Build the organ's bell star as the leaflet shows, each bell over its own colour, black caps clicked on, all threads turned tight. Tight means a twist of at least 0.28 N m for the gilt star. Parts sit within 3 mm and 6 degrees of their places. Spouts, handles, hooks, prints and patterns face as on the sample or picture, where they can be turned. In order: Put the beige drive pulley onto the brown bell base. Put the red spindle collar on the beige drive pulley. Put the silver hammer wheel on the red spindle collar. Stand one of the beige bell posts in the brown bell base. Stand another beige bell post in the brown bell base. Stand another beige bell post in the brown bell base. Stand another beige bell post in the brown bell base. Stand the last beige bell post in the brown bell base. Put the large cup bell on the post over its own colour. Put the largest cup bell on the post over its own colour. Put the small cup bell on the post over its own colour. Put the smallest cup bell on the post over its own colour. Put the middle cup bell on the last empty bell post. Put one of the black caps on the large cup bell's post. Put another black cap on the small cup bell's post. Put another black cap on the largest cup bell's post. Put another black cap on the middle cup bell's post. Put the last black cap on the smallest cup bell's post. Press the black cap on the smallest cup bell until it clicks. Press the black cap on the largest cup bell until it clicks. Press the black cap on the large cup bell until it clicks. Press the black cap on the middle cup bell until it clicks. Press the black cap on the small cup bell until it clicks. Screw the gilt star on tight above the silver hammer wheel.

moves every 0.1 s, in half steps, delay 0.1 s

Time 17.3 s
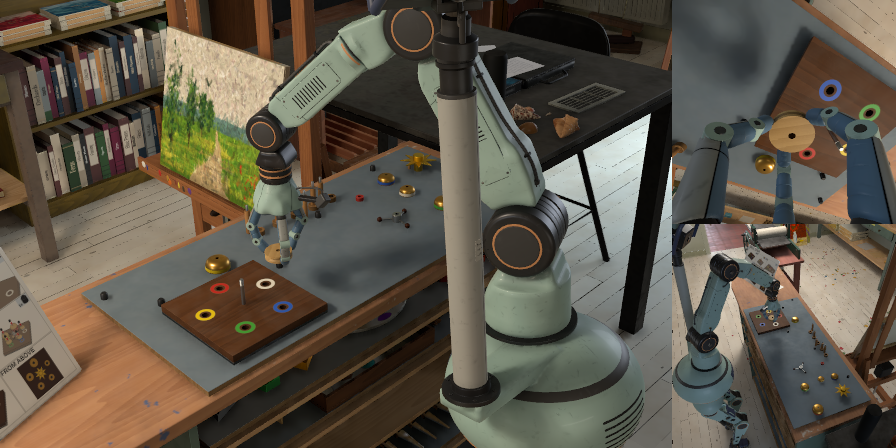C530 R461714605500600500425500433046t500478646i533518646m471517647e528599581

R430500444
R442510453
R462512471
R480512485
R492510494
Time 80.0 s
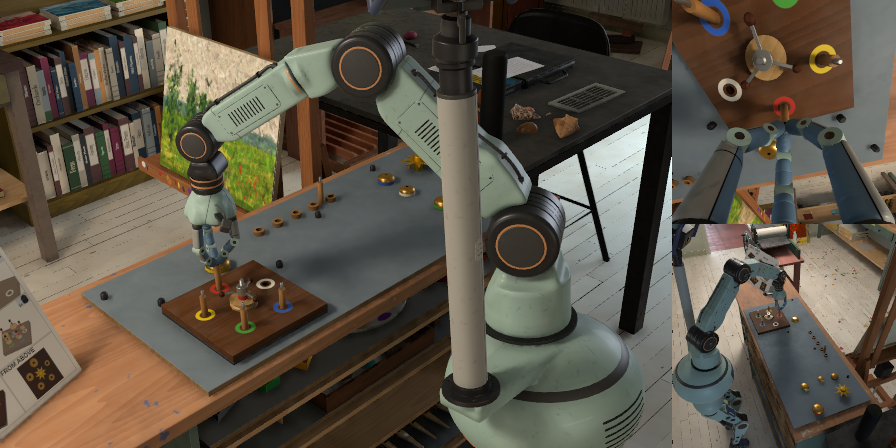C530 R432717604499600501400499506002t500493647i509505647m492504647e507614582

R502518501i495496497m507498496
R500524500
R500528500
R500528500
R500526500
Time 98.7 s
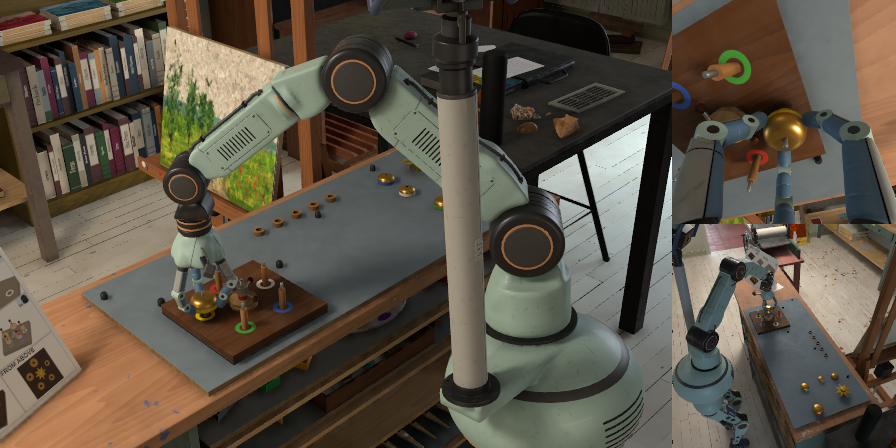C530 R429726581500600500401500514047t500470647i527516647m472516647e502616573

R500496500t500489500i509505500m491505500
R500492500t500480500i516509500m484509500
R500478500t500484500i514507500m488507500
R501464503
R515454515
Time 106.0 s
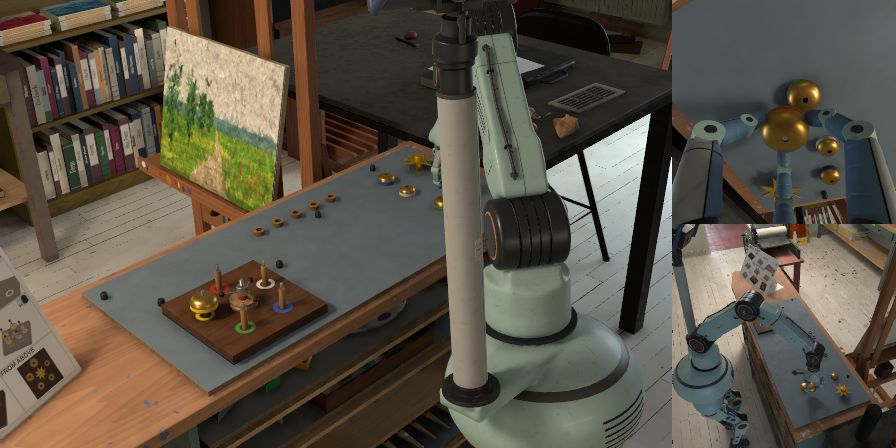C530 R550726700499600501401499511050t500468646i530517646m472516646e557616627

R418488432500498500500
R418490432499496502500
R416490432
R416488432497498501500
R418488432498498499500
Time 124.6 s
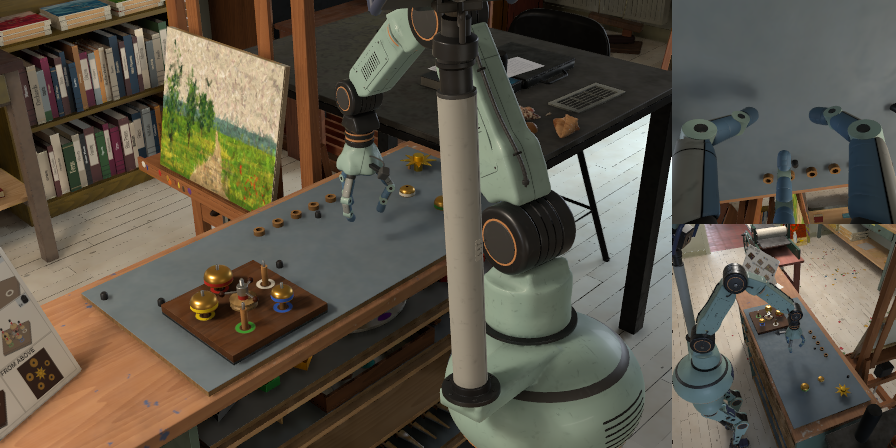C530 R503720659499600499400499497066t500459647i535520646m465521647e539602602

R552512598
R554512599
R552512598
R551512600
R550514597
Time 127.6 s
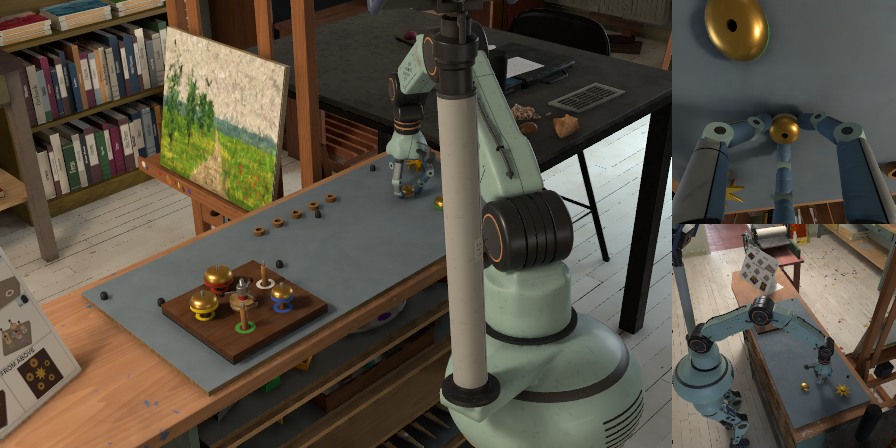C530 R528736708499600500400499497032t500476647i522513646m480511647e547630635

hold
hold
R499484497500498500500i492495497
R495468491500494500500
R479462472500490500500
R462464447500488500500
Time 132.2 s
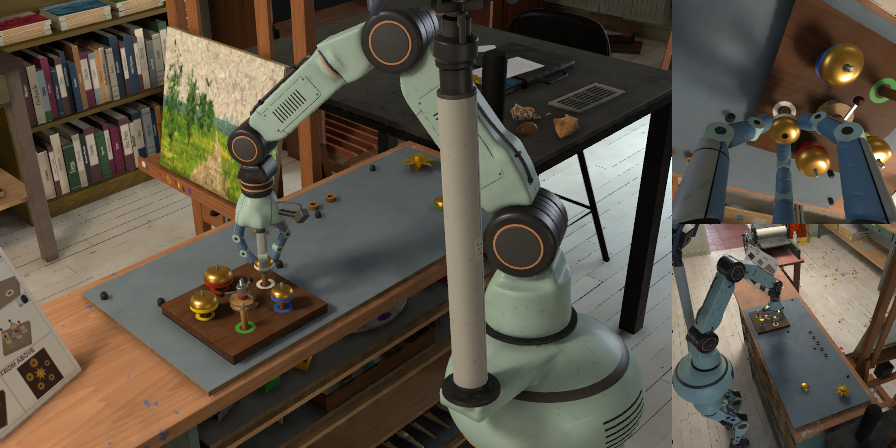C530 R454721606499600500420499441031t500477646i522513646m480511647e519605583

R502522501
R502516501
R500506500
hold
hold
R500498500t500504498i495497498m505497498
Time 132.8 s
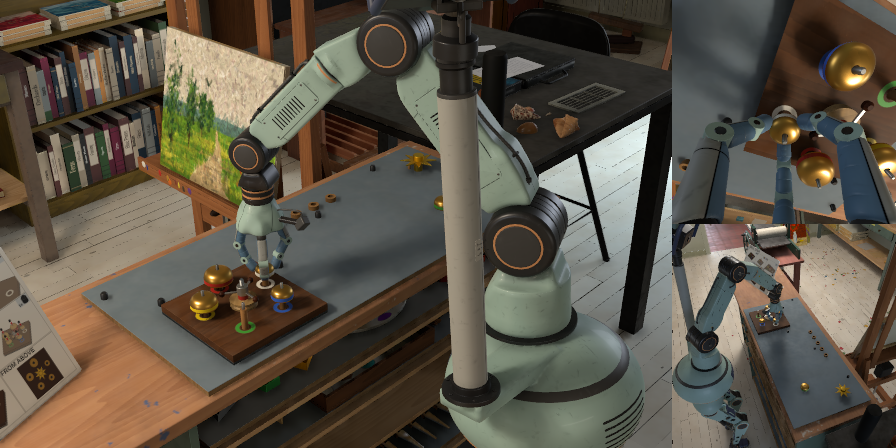C530 R454725607499600500420499441031t500477646i522513646m480511647e517606584

Rt500499500i499500500m501500500
R500498500t500498500i502501500m498501500
Rt500496500i504502500m497502500
R500496500t500490500i509505500m490506500
R502492501t500479500i518510500m481511499
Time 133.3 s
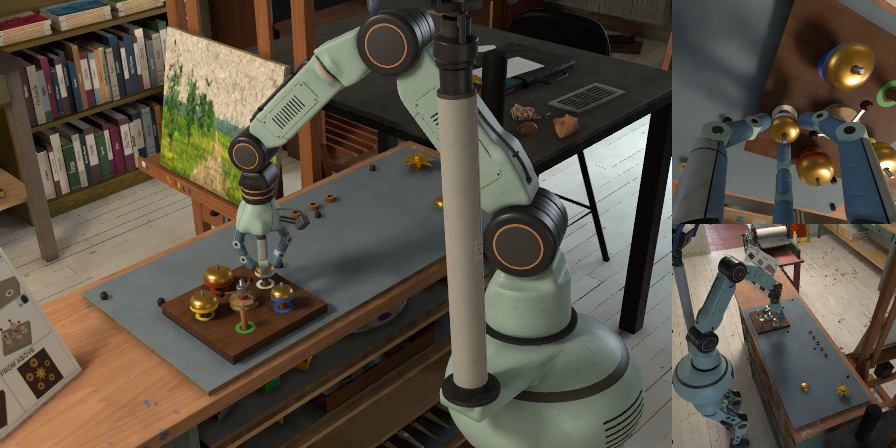C530 R454724607499600500420499441038t500473647i524514646m478513647e518606584

R507484505t500483500i514508500
R517476516500504500500m490506500
R539472536500508500500
R562476554500510500500m499501500
R576488567500510500500
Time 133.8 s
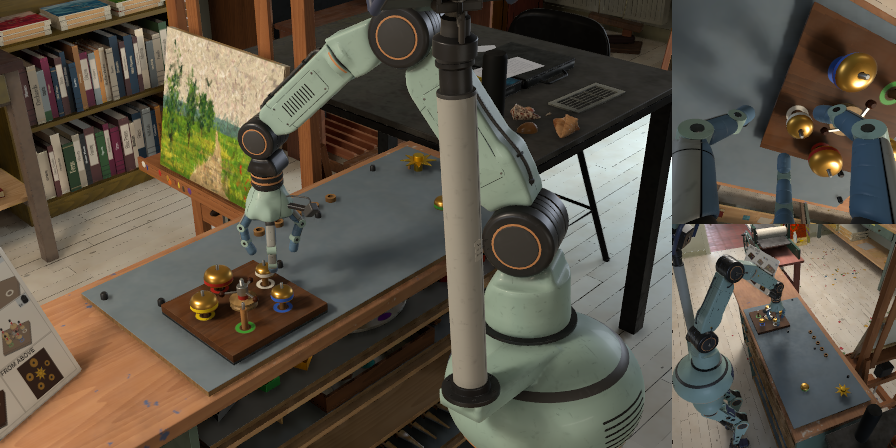C530 R460719612499600500417499444075t500455647i539523646m460523647e522603584

R579500570500508500500
R580506573500508500500
R580506573501510498500
R581508571501510498500
R579508570501510498500
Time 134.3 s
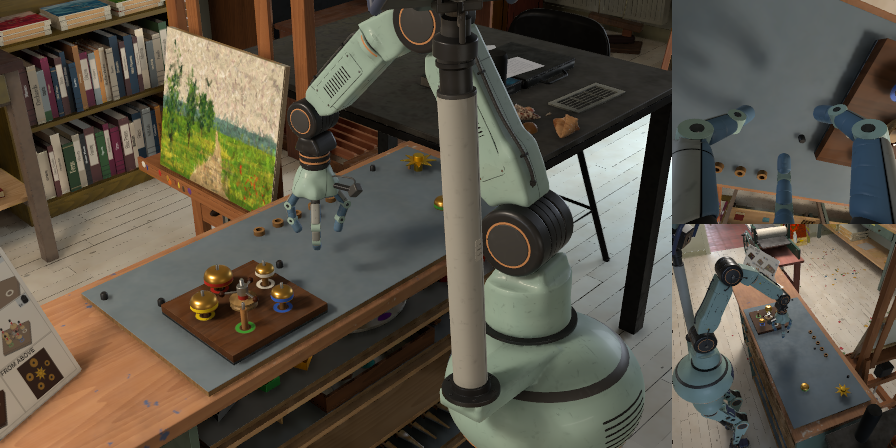C530 R482719631499600500413499451076t500454647i540523646m460523646e533599590

R579508570501510498500
R578508572501510498500
R578508572501510498500
R579508570501510498500
R579508570501510498500
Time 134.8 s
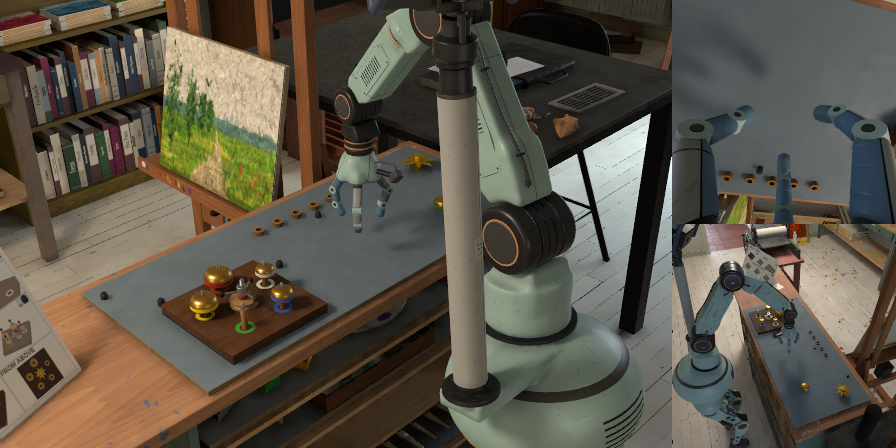C530 R503721651499600500409499459076t500454647i540523646m460523646e540600597

R579506570503508499500
R578506572503508499500
R581508571500510500500
R578508572500510500500
R578508572501510498500
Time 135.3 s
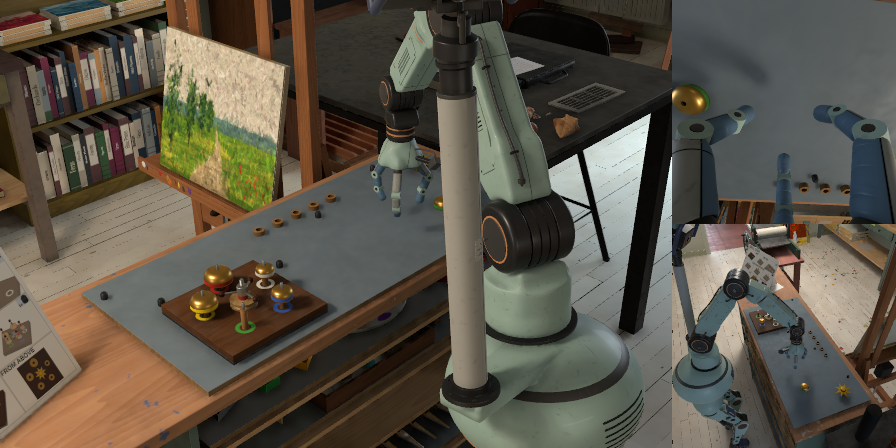C530 R525723670498600499405498468076t500454647i540523646m460523646e546603607

R579508570501510498500
R575508569503510499500
R569510562503510499500
R557514550501510498500
R537516535501508498500
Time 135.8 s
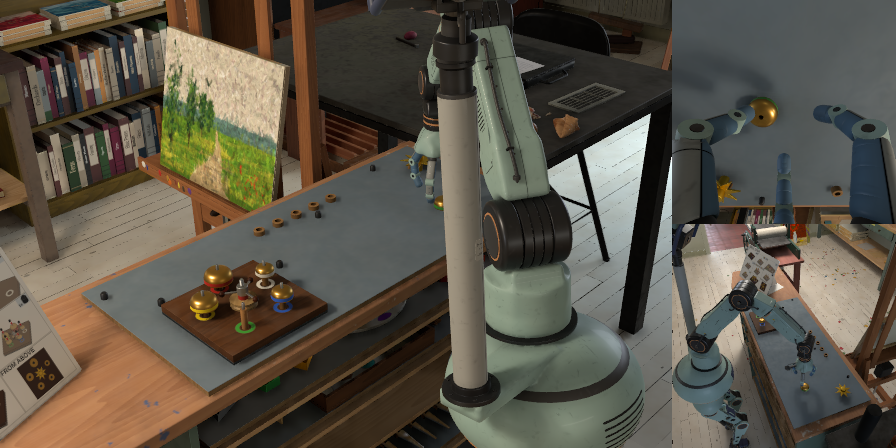C530 R545726688499600500403499476076t500454647i540523646m460523646e554609619

R520514519
R508508508500502500500
R502504501500502500500
hold
hold
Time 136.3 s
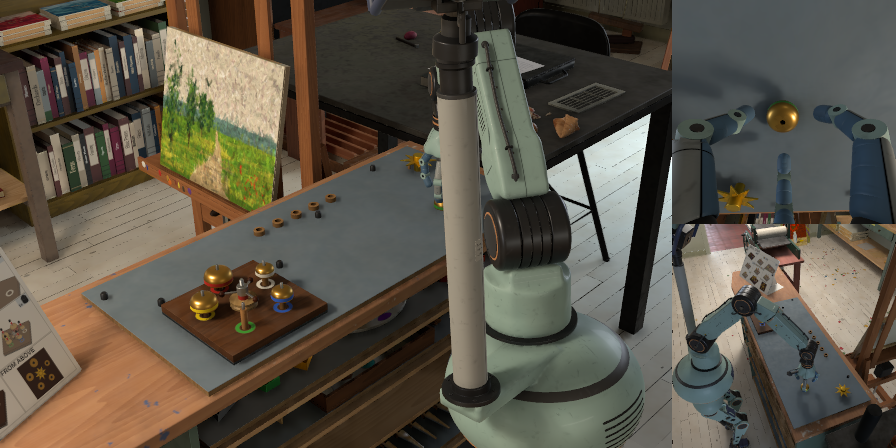C530 R549728692499600500402499480076t500454647i540523646m460523646e556613623

R501504498t500505500i496498500m504497500
R503512499
R502528501t500505500i496498500m504497500
R500538500t500505500i496498500m504498500
R500532500t500505500i496498500m504498500
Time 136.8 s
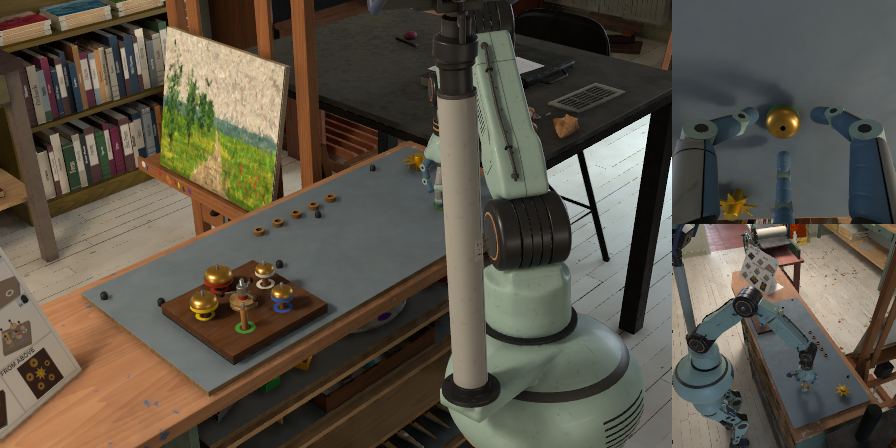C530 R549733692499600500402499480067t500459647i536521646m464520647e556614625

R500520500t500505500i496498500m504498500
R500508500t500505500i496497500m504498500
Rt500505500i496497500m504498500
Rt500505500i496498500m504498500
Rt500505500i496498500m504498500
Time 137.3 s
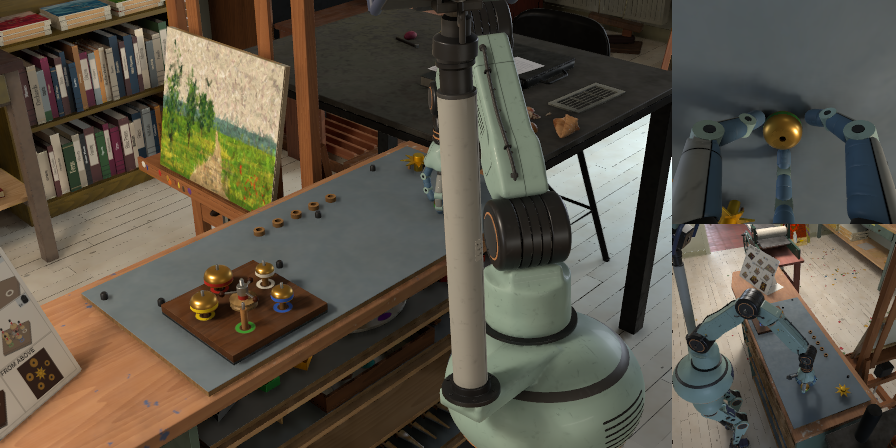C530 R549736692499600500402499480053t500467647i530517646m470518647e556616627

Rt500505500i496498500m504498500
Rt500505500i496498500m504498500
Rt500505500i496498500m504497500
Rt500500499i496498500m500499500
Rt500502499i499499500m502498499
Rt500506498i495497498m506496498
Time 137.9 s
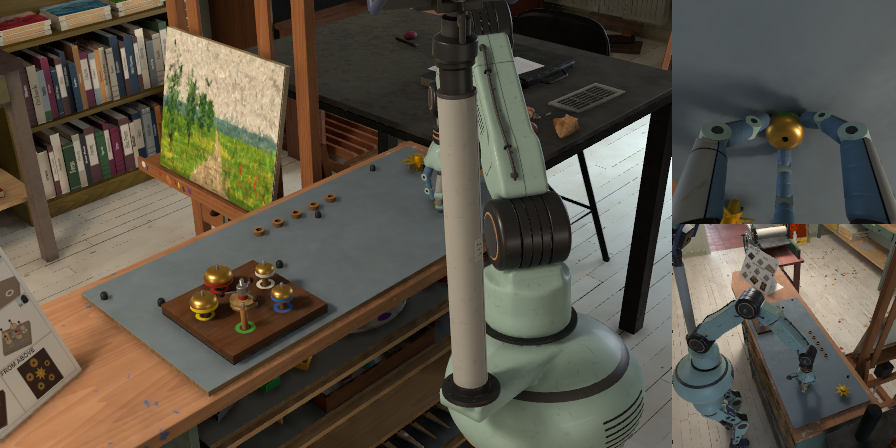C530 R549736692499600500402499480043t500473647i525515647m473516647e556616627

Rt500510497i492495497m511494496
Rt500511497i490494496m513493496
R500498500
R498484499t500508497i491495496m510493496
R494468493t500506498i493496497m508494497
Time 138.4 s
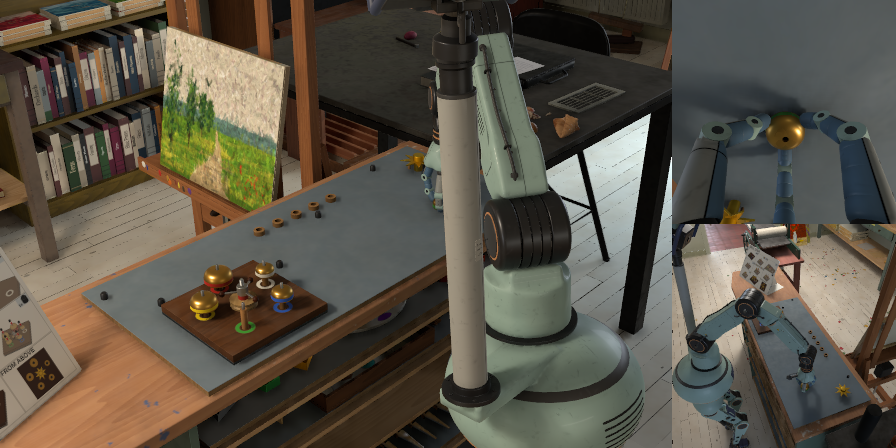C530 R549736692499600500402499480040t500474647i525515646m474516647e556616627

R479462472
R462464447
R447468425t500507497i492495497m509493496
R439476413i493496498m508494497
R436480410
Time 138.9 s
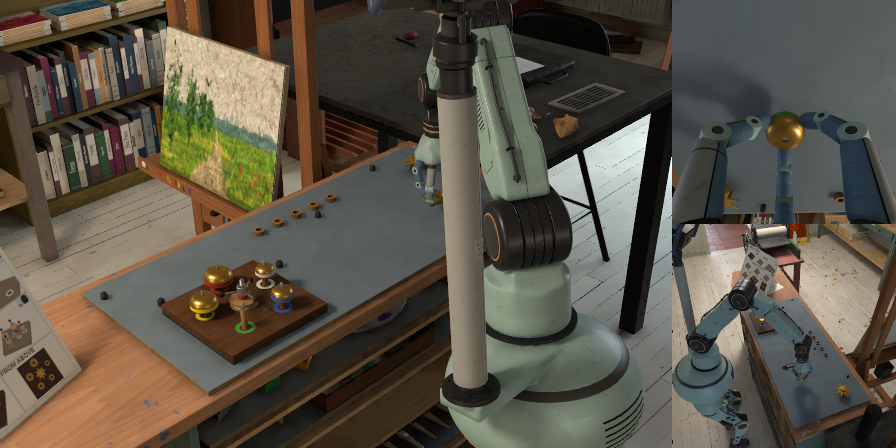C530 R542727682499600501402499480041t500474647i525515646m474516647e553608617

R436480410t500508497i491495497m510493496
R435480412t500509497i490494496m511493496
R434482409i489494496m511492496
R436482410
R435480412i490494496
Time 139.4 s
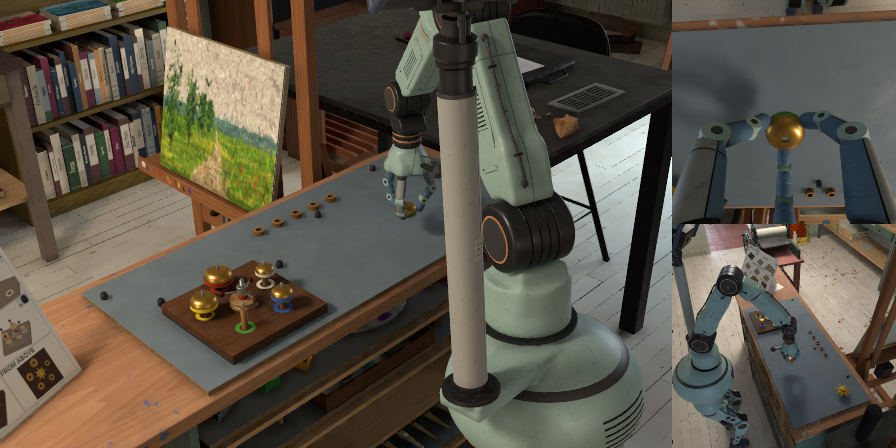C530 R524722658500600501402500480041t500474646i525514646m474516647e548598600

R435480412
R435480412499500502500
R435480412
R435480412
R435482412
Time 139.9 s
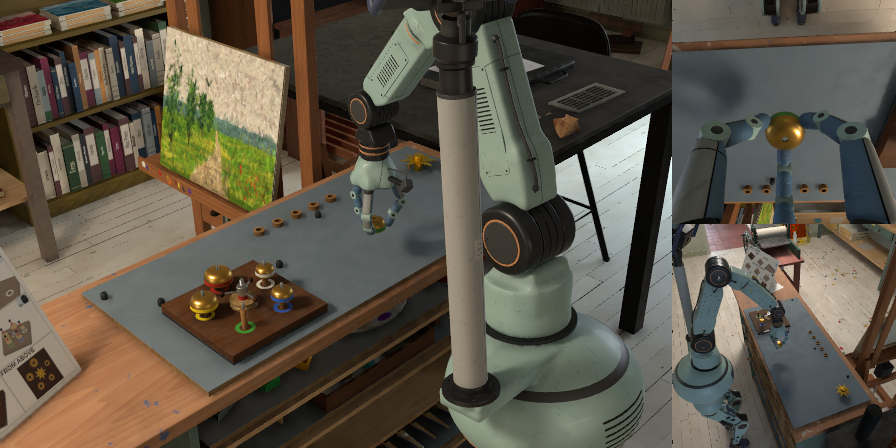C530 R507717633499600501402500480040t500474646i524514646m474515647e547593585

R435482412
R442482421
R449484435
R463490454
R478494471
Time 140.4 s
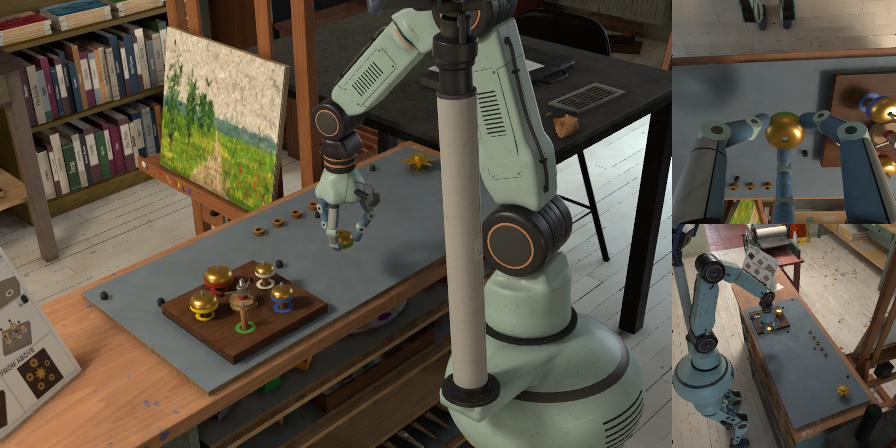C530 R491712611499600501402500480040t500474646i524514646m474515647e546591577

R490496487
R497498497
hold
hold
B500501500
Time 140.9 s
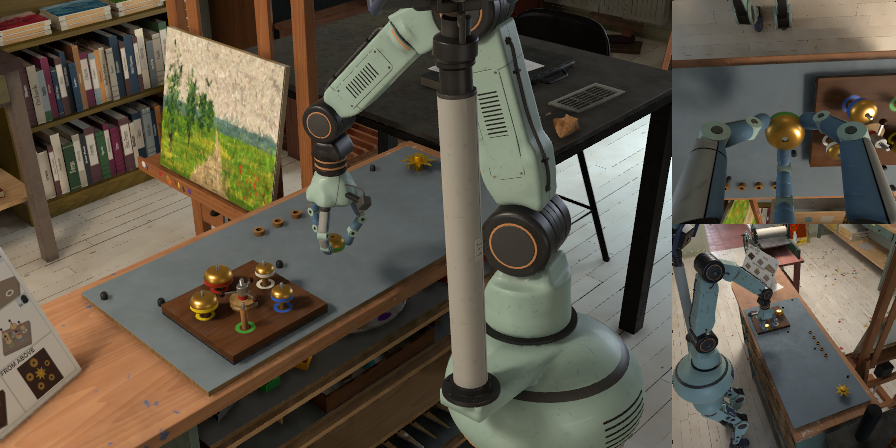C530 R488711607499600500402499480040t500474646i524514646m474515647e546591576

B500505500
B500510500
B500515500
B500520500
B501525500
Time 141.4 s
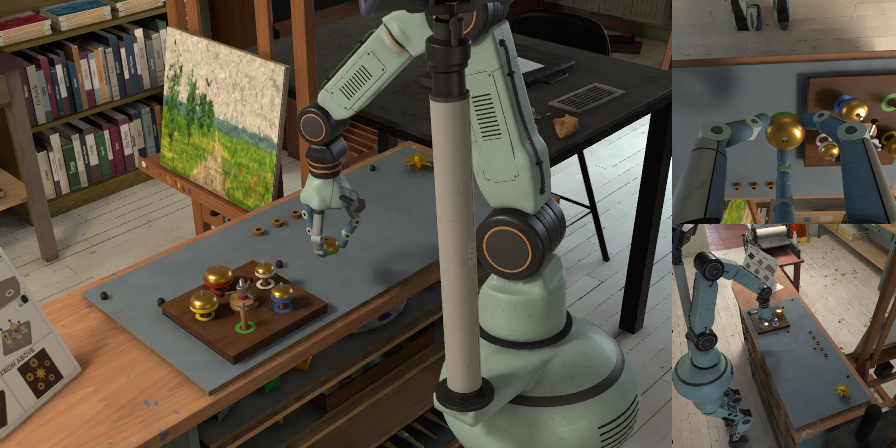C530 R485711604499600500402499480040t500474646i524514646m474515647e543591573

B501529500
Rm512493495 B501532500
B501534500
B501536500
B500536500
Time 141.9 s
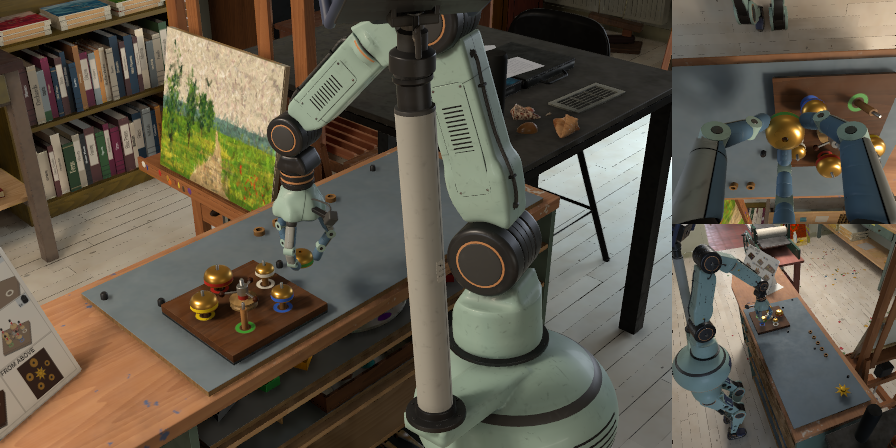C530 R472711593499600500402499480040t500474646i524514646m474515646e532591563

B500537500
B501536500
B501534500
B501532500
B501530500
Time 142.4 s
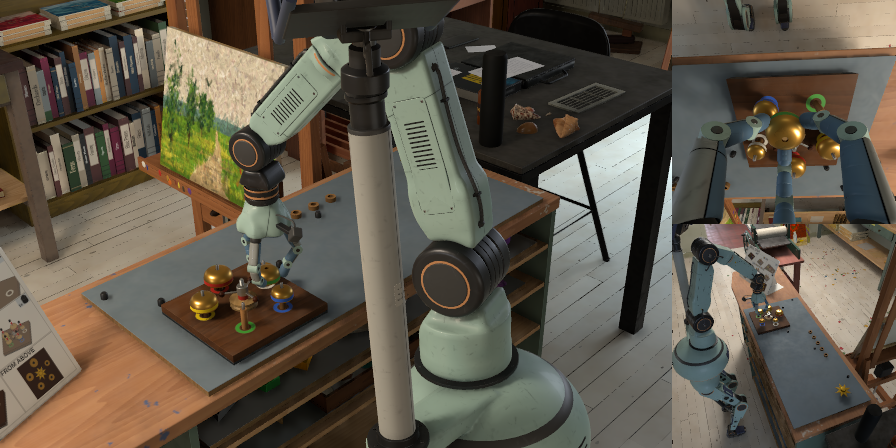C530 R458711580499600500402499480040t500474646i525514646m474515646e517591549

B501526500
B500521500
B500516500
B500512500
B500507500
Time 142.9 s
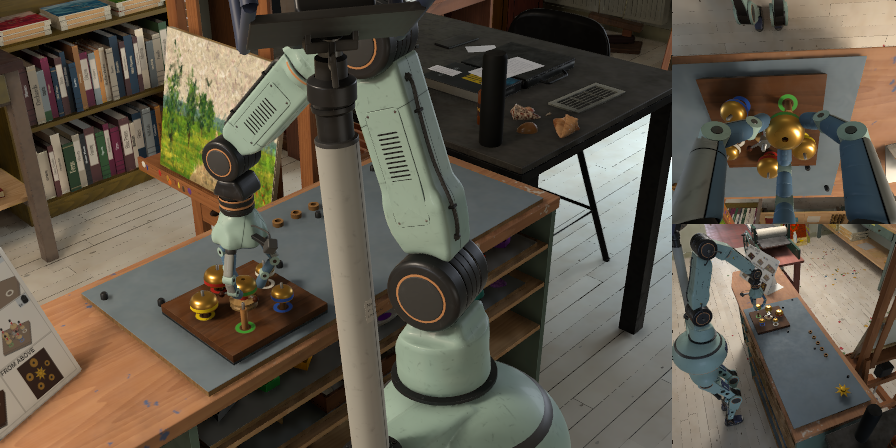C530 R449711571499600500402499480040t500474646i525514646m474515646e507591541

hold
hold
hold
hold
hold
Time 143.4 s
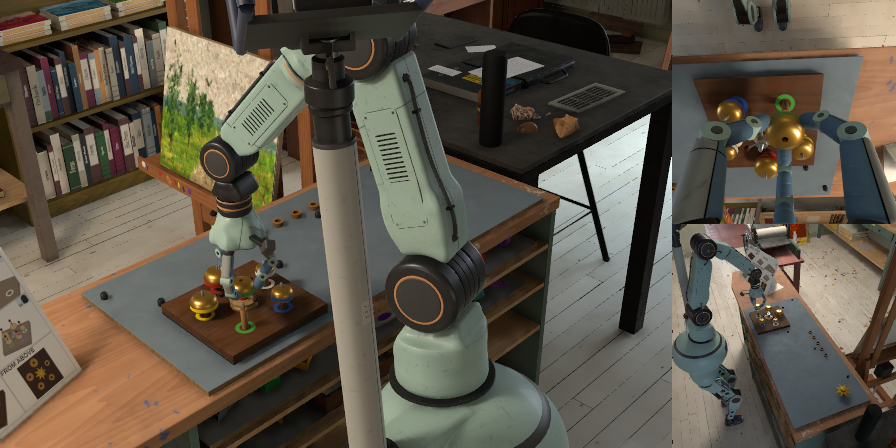C530 R449711571499600500402499480040t500474646i525514646m474515646e506591539

hold
hold
R503510499
R503518499
R501520498
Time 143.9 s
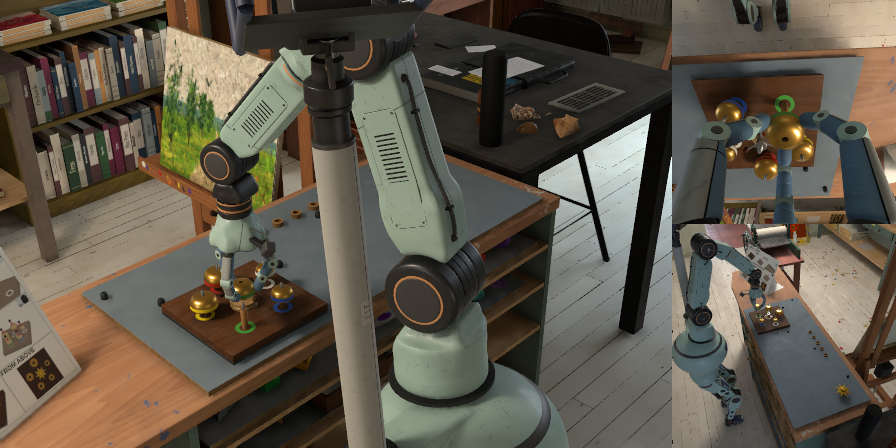C530 R449713571499600500402499480040t500474646i525514646m474515646e506591540

R500516500
R500510500
R500506500
hold
Rm511492496
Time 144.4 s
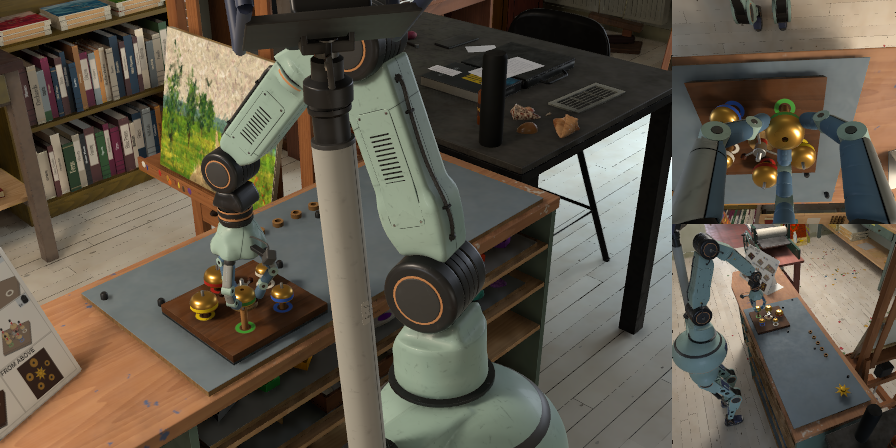C530 R449716571499600500402499480040t500474646i525514646m474515646e504592541

hold
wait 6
R500514500
R500528500
R500526500
R500518500
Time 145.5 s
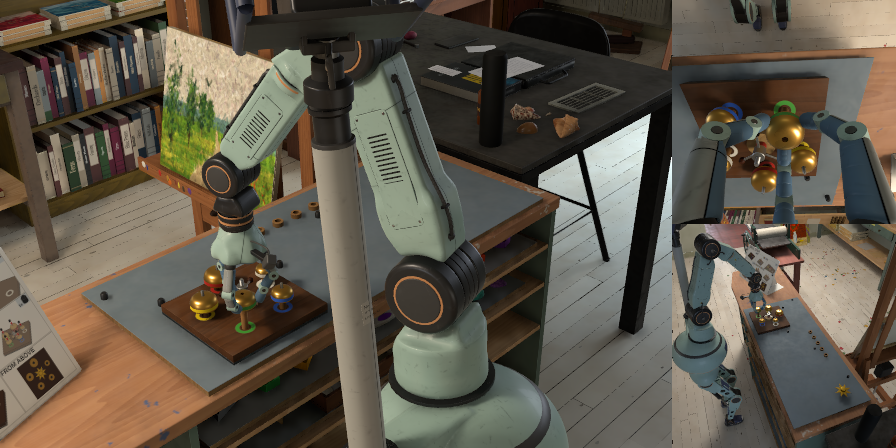C530 R449719571499600500402499480040t500474646i524514646m474515646e502593542

R501514498
R500514500
R500518500
R500522500
R500516500
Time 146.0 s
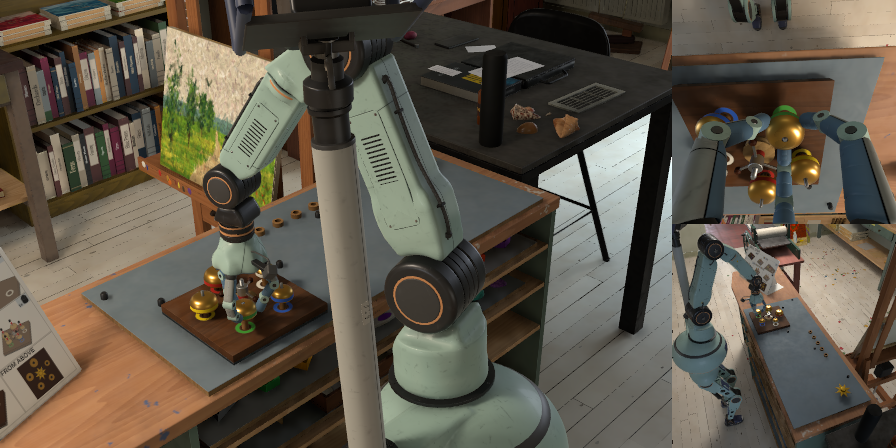C530 R449724571499600500402499480040t500474646i524514646m474515646e498594544

hold
R500500500
hold
Rt500507498i492495497m508494497
Rt500502499i497498499m503498499
R500498500t500499500i501501500m499501500
Rt500497500i503502500m497502500
Rt500495500i504503500m496502500
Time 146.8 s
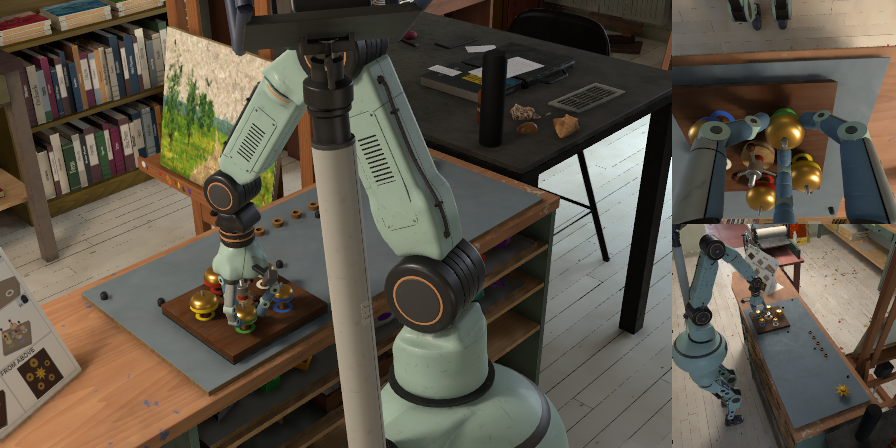C530 R449725571499600500402499480042t500473647i525515646m473516647e497595545

R500498500t500491500i506503500m494503500
R500492500t500494500i504502500m498501500
R500480500
R497468501
R482460507
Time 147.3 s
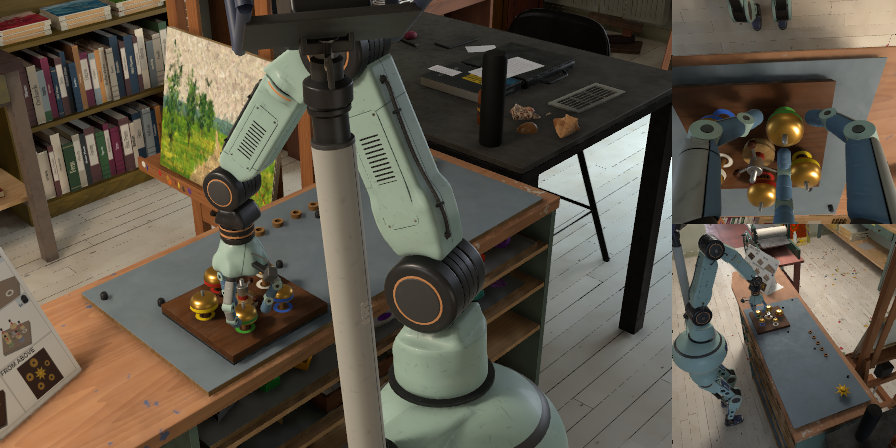C530 R449723571499600500402499480056t500464647i531518646m469518647e499594544

R462456518
R435468531
R414482539
R403496544
R403504544
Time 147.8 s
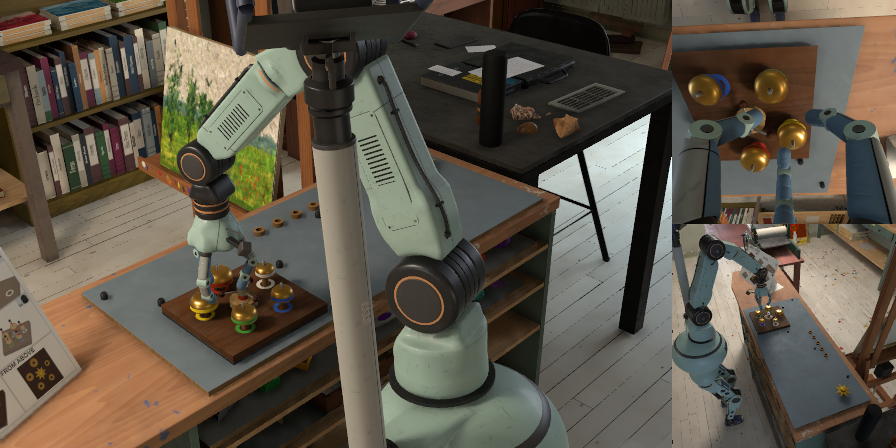C530 R435714577499600500402499480056t500464647i531518646m469518647e495596545

R403514544
R406520543
R408526543
R408528543
R408530543
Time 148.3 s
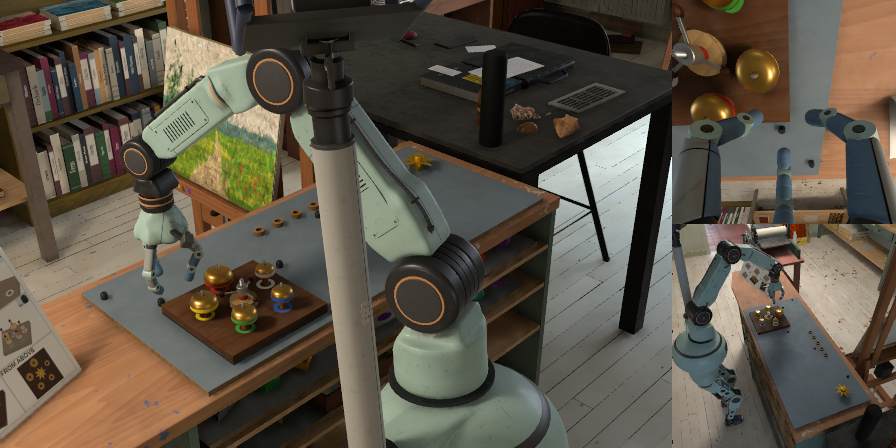C530 R410718588500600500402500480056t500464647i531518646m469518647e476610554

R406530543
R406530543
R408530541
R419526537
R432524532
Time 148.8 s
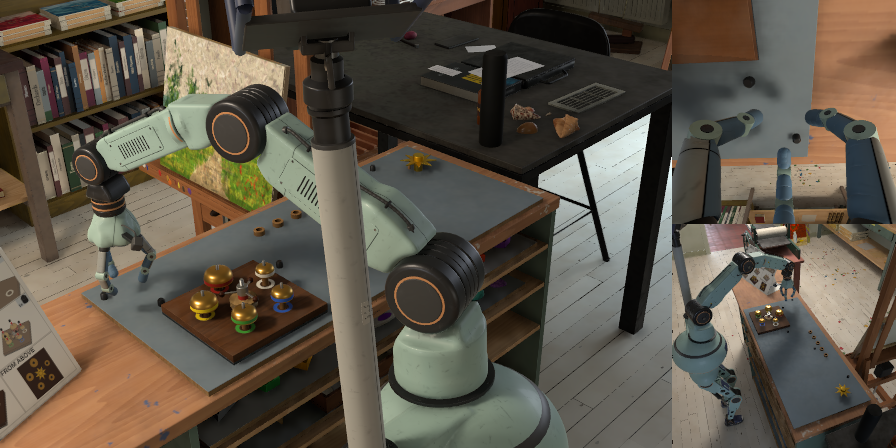C530 R385726600500600499402500480056t500464647i531518646m469518647e458634563

R452520521
R473516512
R489508506
hold
hold
